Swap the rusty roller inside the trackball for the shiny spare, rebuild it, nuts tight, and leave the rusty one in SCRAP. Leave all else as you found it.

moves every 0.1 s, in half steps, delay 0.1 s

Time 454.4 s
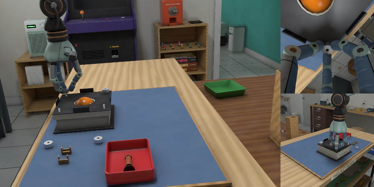C520 R436574468500600500401500487016t500485646i514508646m486508646e377450448

R500504500
R500506500
R500508500
R500508500
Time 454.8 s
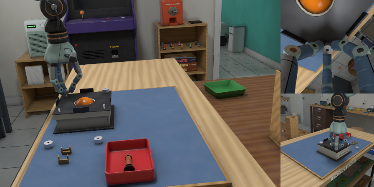C520 R436575468500600500401500487016t500485646i514508646m486508646e378450448

R500508500500508498500
R500504500500546498500
R500504500500588500500i490495495m510492494
R500504500500606500500
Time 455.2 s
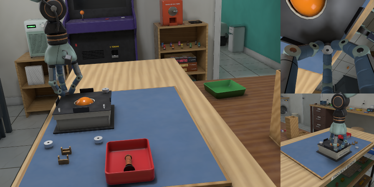C520 R436576468501600499401501511016t500485646i514508646m486508646e378451448

R500504500500610500500
R500504500502612500500
R500504500502612500500
R500504502500610500500
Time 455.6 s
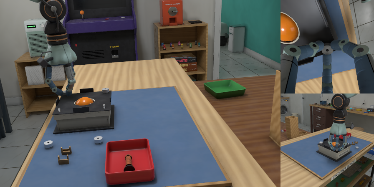C520 R435576468501600500441501581016t500485646i514507646m486508646e378451448

R502504502500610500500
R502504500502612500500
R502502500502612500500
R502504500500610500500
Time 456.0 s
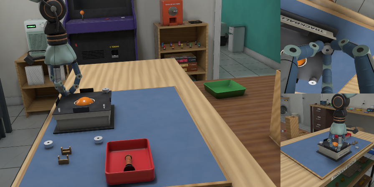C520 R435576468501600500520500598016t500484646i515507646m486508646e378451448

R502504500500612500500i489497495
R502502500502612500500
R502504500502612500500
R502504500500612500500
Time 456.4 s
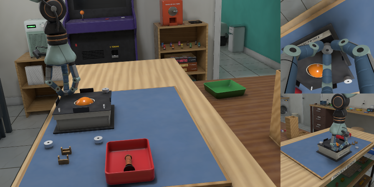C520 R435576468501600500586500551016t500484646i514507646m486508646e378451448

R502504500500612500500
R502504500502612500500
R502504500502610500500
R500504498500612500500
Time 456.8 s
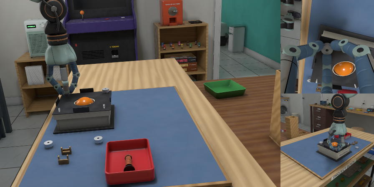C520 R435576469500600500596500471016t500484646i514507646m486507646e378451448

R500504498500612500500
R500504500500612500500
R500504500500612500500
R500504500500612500500
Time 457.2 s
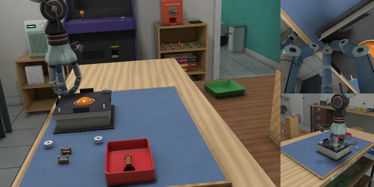C520 R436576469500600499542499409016t500484646i514507646m486507646e379451449

R500504498502612500500
R500504498502612500500
R500504500500612500500
R500504500500612500500
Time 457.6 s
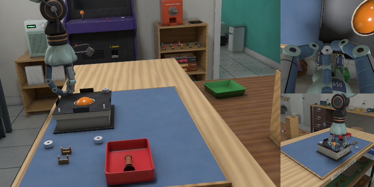C520 R436576468500600500461500408016t500484646i514507646m485507646e379451448

R500504500500604500500
R500504500500564500500
R500504500500524500500
hold
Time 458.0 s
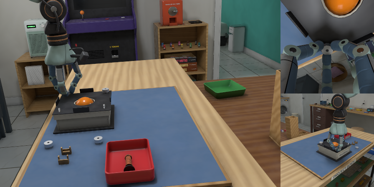C520 R436576468500600500416500445016t500484646i514508646m485507646e379451448

hold
R500504500498498500500t500504499i495498498m505497498
R500504500498490500500t500499500i499500500m501500500
R500504500500452500500t500498500i502501500m498501500
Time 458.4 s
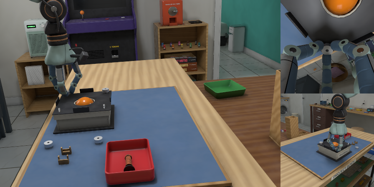C520 R436576468501600499417500444016t500484646i514508646m485508646e379451448

R500504500500412500500t500497500i503501500m497502500
R500502500500396500500
R500500500498394500500
R500498500498392500500t500499500i501501500
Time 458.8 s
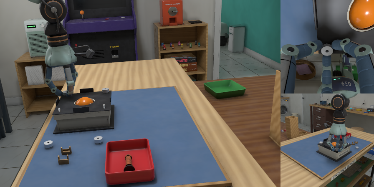C520 R436577468501600500466500406023t500481646i516509646m482509646e379451448

R500500502500392500500t500498500i501501500
R500500500500394500500m500501500
R500500500500392500500
R500500500500392500500i501501501
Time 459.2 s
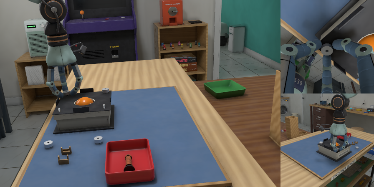C520 R436577468501600499546499411025t500479646i517510646m482510646e379451449

R500500500498394500500
R500500500498392500500
R500500500500394502500
R500500500500394502500
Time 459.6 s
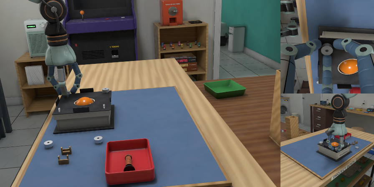C520 R436577468501600499596499472026t500479646i518511647m482510646e379451449

R500500500498392500500
R500500500498392500500
R500500500500392500500
R500500500500392500500
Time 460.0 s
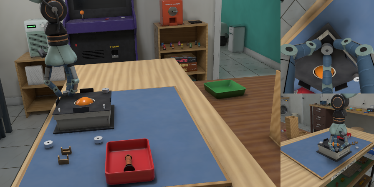C520 R436577468500600499586500551026t500479646i518511647m482510646e379451449

R500500500500392500500
R500500500500394500500
R500500500498392500500
R500500500498392500500
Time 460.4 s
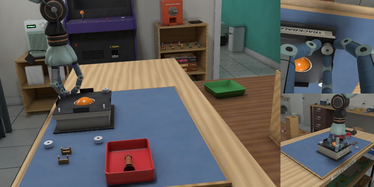C520 R436577468500600500522500598026t500479646i518511647m482510646e379451448

R500500500500394500500
R500500500500392500500
R500500500498392500500
R500500500498392500500
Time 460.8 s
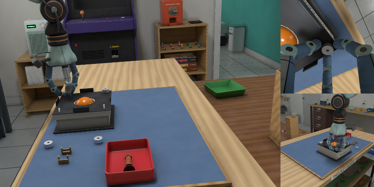C520 R436577468500600500444501583026t500479646i518511647m482510646e379451448

R500500500500402500500
R500500500500438500500
R500500500500476500500
hold
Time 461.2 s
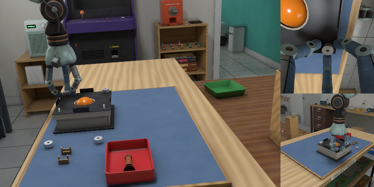C520 R436577468500600499408501538026t500479646i518511647m482510646e379451449

hold
R498498498
hold
hold
hold
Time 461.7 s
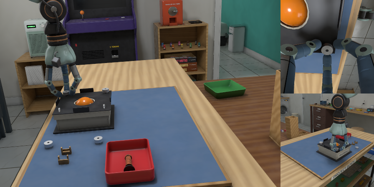C520 R435576468500600499407501538026t500479646i518511647m482510646e378451448

Rt500504500i495497500m504498500
hold
Rt500504500i495497500
Rt500504500i495497499m504498500
Rt500501500i497498499m502499500
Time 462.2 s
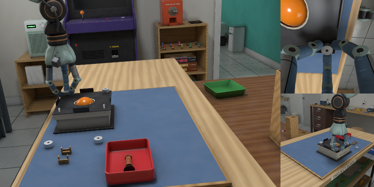C520 R435576468500600499407501538018t500483647i515508647m485509647e378451448

Rt500504498i493496496m506497497
Rt500507496i489494494m510494494
Rt500508496i488493494m511494494
R500500500500508500500
R500498500500546500500i489493494
R500498500500586500500
R500500500500604500500t500507497i490495495m508494496
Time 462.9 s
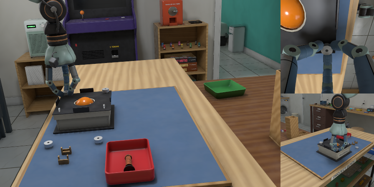C520 R435576468500600499414501551016t500484646i513508647m486509646e378451448

R500500500500608500500i489494494m509493495
R500500500502608500500
R500500500502608500500m509492495
R500500500500608500500
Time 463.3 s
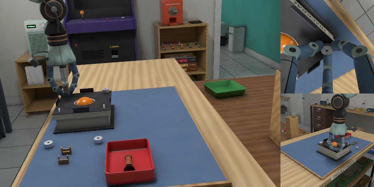C520 R435576468500600500477500597016t500484646i513508647m486509646e379451448

R500500500500608500500
R500500498500608500500
R500500498500608500500
R500500498500610500500
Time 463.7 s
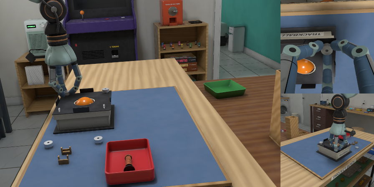C520 R435576469500600499555500584016t500484646i513508647m486509646e379451448

R500500498502608500500
R500500498502608500500
R498500498500610500500
R498500498500608500500
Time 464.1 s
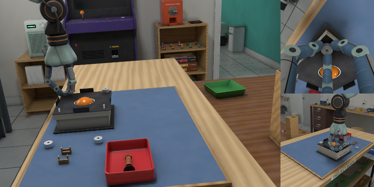C520 R436577469500600500599500516016t500484646i514508647m486508646e379451448

R498500498500608500500
R498500500500608500500
R498500500500608500500
R498500500502608500500
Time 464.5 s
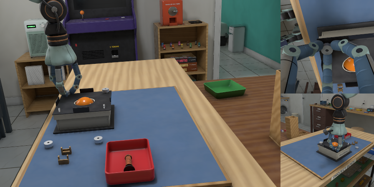C520 R436577468500600499579499439016t500484646i514508647m486509646e379451449

R498500500502608500500
R498500500500610500500
R498500500500608500500
R498500500500608500500t500508496m508492495
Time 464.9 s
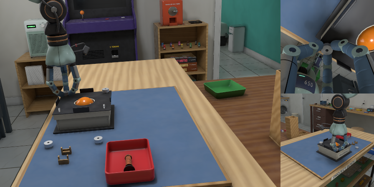C520 R435577468500600499509499400016t500484646i514508647m486509646e379451448

R498500500500608500500
R500500502500608500500
R500500502500600500500
R500500500500562500500
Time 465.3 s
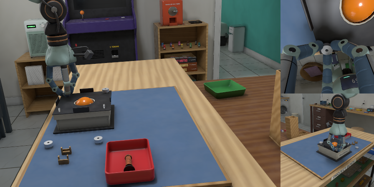C520 R435577468500600499433499425016t500484646i514508647m486508646e379451449

hold
Rt500506497i491495495m506493496
Rt500505498i493496496m504494497
Rt500504498i494497497m503495497
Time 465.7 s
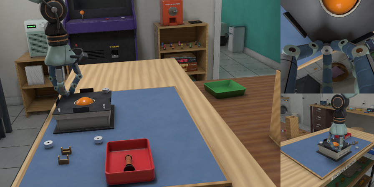C520 R435577468500600499416499446016t500483646i514508647m486508646e379451449

R500500502t500502499i498499499m502499499
R500500502500490500500t500499500i501500500m500501500
R500500502500452500500t500497500i502501500m498502500
R500500500500412500500t500497500i502501500m497501500
